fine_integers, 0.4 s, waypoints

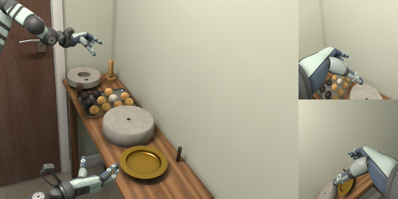R 514 -218 290, 32 95 5, 95 -31 -3, 81, tips 13 -10 103, 18 89 104, 3 90 105, -11 90 102. L 491 349 405, 84 -13 -53, -27 -94 -20, 53, tips 13 7 104, 13 -80 106, 5 -37 62, -9 -34 56. Base. Camera 520 -959 974, 14 84 -52, 99 -10 9
51449,-21812,29040,-14097,-9831,-14466,8060,1251,-1033,10330,1776,8898,10428,330,8962,10528,-1056,8989,10218,49136,34897,40481,-26640,5204,-15022,5264,1274,695,10398,1291,-8005,10646,499,-3652,6236,-861,-3378,5562,0,0,0

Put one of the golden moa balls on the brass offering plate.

51457,-21750,29052,-14100,-9846,-14471,8060,1251,-1032,10330,1776,8896,10428,329,8961,10529,-1056,8987,10219,49569,40890,33931,-27360,4679,-14196,4349,1269,135,10430,1290,-8053,10532,507,-3577,6280,-858,-3381,5543,-18,59,2
